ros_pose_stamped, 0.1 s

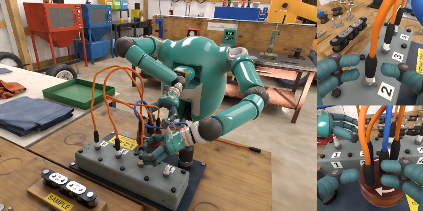R 518 31 160, 92 2 -39, 1 -100 -2, 28, tips 0 -23 130, 12 22 130, -12 22 130. L 689 56 138, 38 -82 -43, -91 -42 -1, 28, tips 0 23 129, 12 -22 131, -12 -22 131. Base. Camera 1149 331 576, -81 -38 -44, -45 89 4
right_pose: {position: {x: 0.5180, y: 0.0311, z: 0.1599}, orientation: {x: -0.832, y: 0.000, z: -0.554, w: 0.011}}
right_gripper: {position: 0.0278}
right_thumb: {thumb_x: 0.0000, thumb_y: -0.0228, thumb_z: 0.1295}
right_index: {index_x: 0.0115, index_y: 0.0220, index_z: 0.1304}
right_middle: {middle_x: -0.0115, middle_y: 0.0221, middle_z: 0.1302}
left_pose: {position: {x: 0.6892, y: 0.0563, z: 0.1376}, orientation: {x: 0.712, y: -0.456, z: 0.452, w: 0.285}}
left_gripper: {position: 0.0276}
left_thumb: {thumb_x: 0.0000, thumb_y: 0.0230, thumb_z: 0.1294}
left_index: {index_x: 0.0115, index_y: -0.0216, index_z: 0.1306}
left_middle: {middle_x: -0.0115, middle_y: -0.0219, middle_z: 0.1306}
base: {forward: 0.0000, left: 0.0000, turn_left: 0.000}

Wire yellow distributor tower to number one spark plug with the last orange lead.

right_pose: {position: {x: 0.5050, y: 0.0315, z: 0.1719}, orientation: {x: -0.833, y: 0.000, z: -0.553, w: 0.011}}
right_gripper: {position: 0.0277}
right_thumb: {thumb_x: 0.0000, thumb_y: -0.0227, thumb_z: 0.1295}
right_index: {index_x: 0.0115, index_y: 0.0218, index_z: 0.1304}
right_middle: {middle_x: -0.0115, middle_y: 0.0222, middle_z: 0.1301}
left_pose: {position: {x: 0.6866, y: 0.0702, z: 0.1446}, orientation: {x: 0.712, y: -0.455, z: 0.451, w: 0.286}}
left_gripper: {position: 0.0277}
left_thumb: {thumb_x: 0.0000, thumb_y: 0.0236, thumb_z: 0.1295}
left_index: {index_x: 0.0115, index_y: -0.0215, index_z: 0.1307}
left_middle: {middle_x: -0.0115, middle_y: -0.0224, middle_z: 0.1308}
base: {forward: -0.0001, left: 0.0000, turn_left: 0.000}
